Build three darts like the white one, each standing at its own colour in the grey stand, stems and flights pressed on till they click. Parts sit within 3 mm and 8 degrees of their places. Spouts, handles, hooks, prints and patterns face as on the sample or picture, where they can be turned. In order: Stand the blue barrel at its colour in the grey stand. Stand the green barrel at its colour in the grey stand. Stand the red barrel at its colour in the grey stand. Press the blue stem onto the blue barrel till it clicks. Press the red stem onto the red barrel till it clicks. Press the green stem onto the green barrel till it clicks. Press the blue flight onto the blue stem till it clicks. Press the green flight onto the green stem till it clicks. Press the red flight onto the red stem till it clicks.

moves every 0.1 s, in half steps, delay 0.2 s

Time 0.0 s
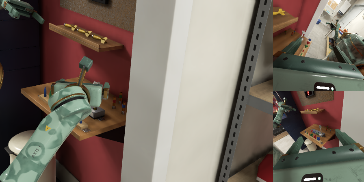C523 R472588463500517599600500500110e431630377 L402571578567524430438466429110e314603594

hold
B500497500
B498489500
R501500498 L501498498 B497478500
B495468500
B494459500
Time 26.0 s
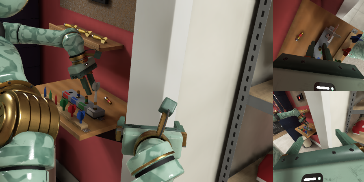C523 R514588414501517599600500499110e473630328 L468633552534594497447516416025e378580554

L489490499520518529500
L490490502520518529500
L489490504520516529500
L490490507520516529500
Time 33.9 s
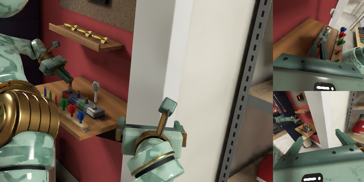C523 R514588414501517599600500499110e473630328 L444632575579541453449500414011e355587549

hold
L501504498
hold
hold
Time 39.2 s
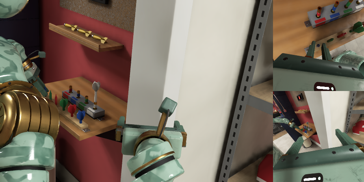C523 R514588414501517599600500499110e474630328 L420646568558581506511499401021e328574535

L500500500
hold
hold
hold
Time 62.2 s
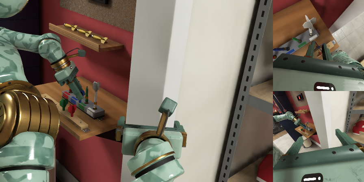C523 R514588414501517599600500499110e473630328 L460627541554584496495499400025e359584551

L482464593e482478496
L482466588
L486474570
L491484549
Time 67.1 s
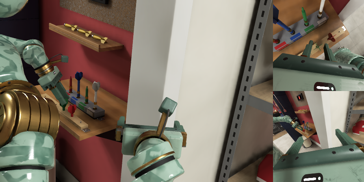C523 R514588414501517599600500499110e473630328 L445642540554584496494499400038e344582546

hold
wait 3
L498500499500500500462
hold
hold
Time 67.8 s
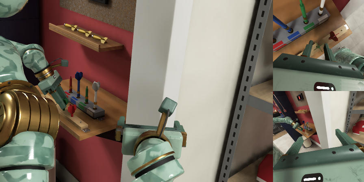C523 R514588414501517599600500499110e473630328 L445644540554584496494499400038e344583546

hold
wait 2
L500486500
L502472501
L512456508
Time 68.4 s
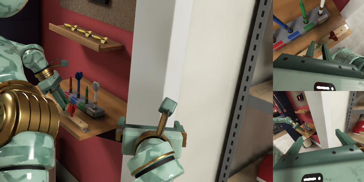C523 R514588414501517599600500499110e473630328 L445643540554584496494499400025e344583546

L524444515
L541434525e536492517
L555428534e554490522
L563430540e562492524
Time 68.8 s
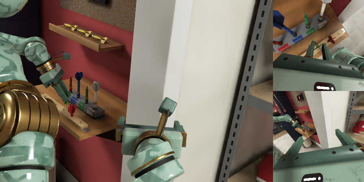C523 R514588414501517599600500499110e473630328 L448634542554584496494499400025e348581547

L565438541e567492522
L555456534
L539476525
L519496511
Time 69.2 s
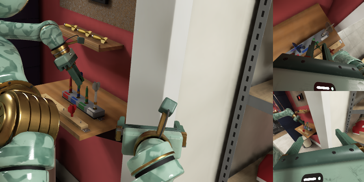C523 R514588414501517599600500499110e473630328 L461620551554584495494498400025e360579552

L505510502
L500512500
hold
hold
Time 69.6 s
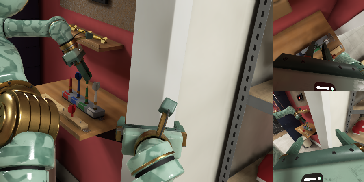C523 R514588414501517599600500499110e473630328 L465620553554584496494499400025e363580552

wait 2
L497500501
L497504501
L498508499
L500510500
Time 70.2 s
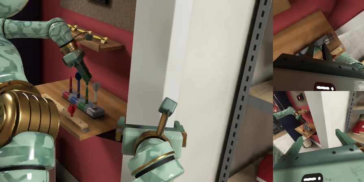C523 R514588414501517599600500499110e473630328 L465621553554584496494499400025e363580552

L500510500
L500510500
L498514499
L498516499
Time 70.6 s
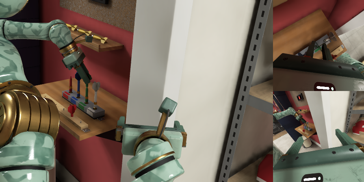C523 R514588414501517599600500499110e473630328 L465623553555584496494499400025e363581552

L498516499
L500520500
L499520502
hold
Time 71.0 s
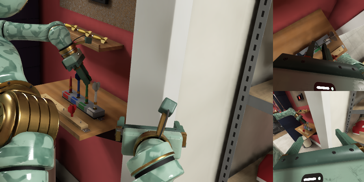C523 R514588414501517599600500499110e473630328 L465624553555583496494499400025e362582552

hold
L500514500
hold
L500510500
L499504502
L499500502501500503513
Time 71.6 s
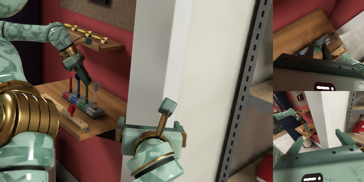C523 R514588414501517599600500499110e473630328 L465624553555583496494499400025e362582552

hold
hold
L499498497
hold
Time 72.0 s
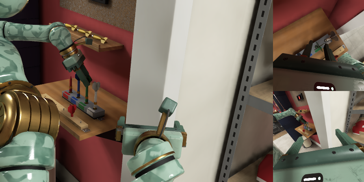C523 R514588414501517599600500499110e473630328 L465625553554584496494499400038e363582552

hold
hold
hold
L498480499
L496460500
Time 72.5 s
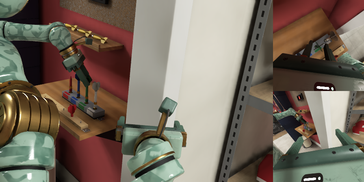C523 R514588414501517599600500499110e473630328 L465624553554584496494499400038e363581552

L488452497
L479458493
L471472482
L468488470
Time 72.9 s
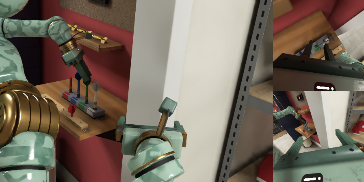C523 R514588414501517599600500499110e473630328 L463616552554584496494499400038e361579552

L467512452
L471534438
L479554431
L488566431498500499500
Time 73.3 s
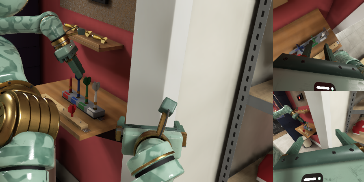C523 R514588414501517599600500499110e473630328 L457617545554584497494500400038e354579550

L495576438
L498580451
L498572471
L498560486
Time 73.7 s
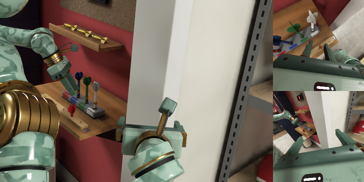C523 R514588414501517599600500499110e473630328 L455633531555584496495499400038e355584550

L500542496e506508501
L501530498
L500514500
hold
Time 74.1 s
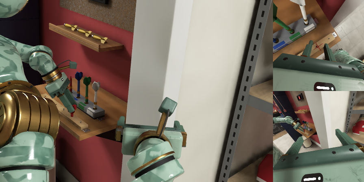C523 R514588414501517599600500499110e473630328 L455643529555584496495499400038e356586550

hold
hold
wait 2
L500500500500500500494
hold
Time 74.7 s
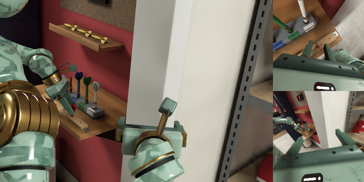C523 R514588414501517599600500499110e473630328 L455644529554584496495499400038e356587550

L500500500500500500468
hold
hold
hold
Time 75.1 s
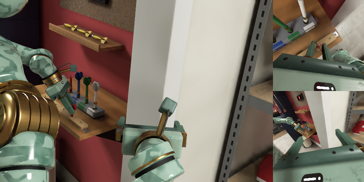C523 R514588414501517599600500499110e473630328 L455644529554584496495499400025e356587550

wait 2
L500486500
L498474504
L492464514
L485458528
L476454553
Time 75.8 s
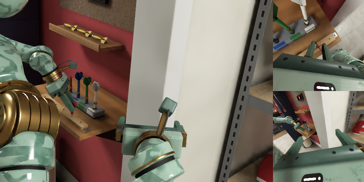C523 R514588414501517599600500499110e473630328 L454640530554584496495499400025e355585550

L467452573
L466452585
L467456588
L473458593
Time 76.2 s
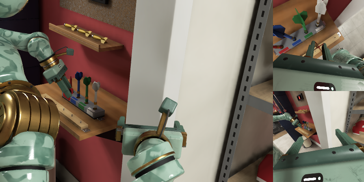C523 R514588414501517599600500499110e473630328 L447629546555584496494499400025e346580547

L481462595
L492464595
L501470590
L505478575
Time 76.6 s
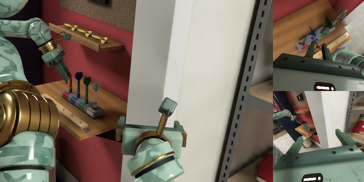C523 R514588414501517599600500499110e473630328 L444621566555584495494498400025e344578546

L508488554
L505502527
L503512508
L500512500
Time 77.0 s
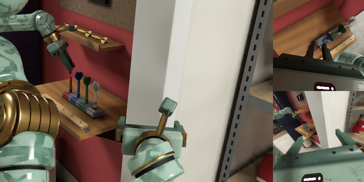C523 R514588414501517599600500499110e473630328 L445619575555584495494498400025e349579548

hold
hold
hold
hold
hold
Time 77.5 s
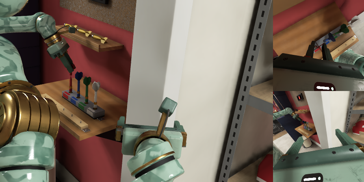C523 R514588414501517599600500499110e473630328 L445620575555584496494499400025e349579548

hold
L498502499
L500506500
L500510500
L500510500
L498510499
L498512499
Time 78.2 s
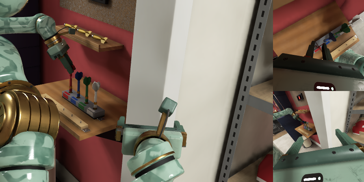C523 R514588414501517599600500499110e473630328 L445622575555583496494499400025e349579548

L500514500
L500516500
L500520500
L498522499
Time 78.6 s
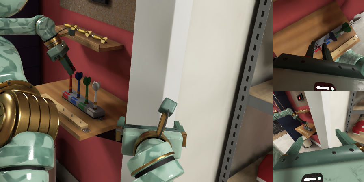C523 R514588414501517599600500499110e473630328 L445623575555583496494499400025e349580548

hold
hold
hold
L499508502
L499502502499500502513
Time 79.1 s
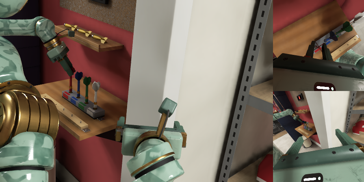C523 R514588414501517599600500499110e473630328 L445624575556583496494499400025e349580548

L500500500
hold
hold
hold
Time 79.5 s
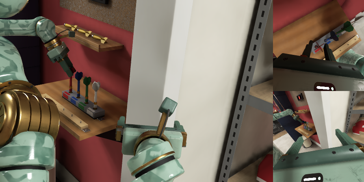C523 R514588414501517599600500499110e473630328 L445624575555583496494499400038e349580548

hold
L500478500
L499456497500500500540
L496442489500500500540
L490440478500500500521
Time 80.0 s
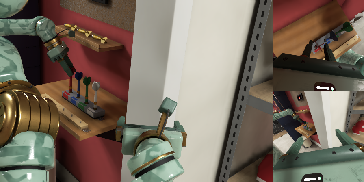C523 R514588414501517599600500499110e473630328 L445622575555583496494499400043e349579548

L477444459
L464454444
L455462435
L452468432
